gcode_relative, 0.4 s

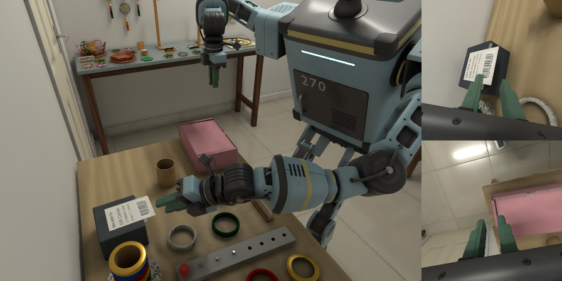R 310 -337 225, -1 -1 -100, 27 96 -1, 19. L 719 -41 97, 57 -65 -49, -56 13 -82, 28. Base. Camera 941 409 626, -53 -64 -56, -77 64 0

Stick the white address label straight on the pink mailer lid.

T2 G91 G1 X16.5 Y-17.9 Z-13.9
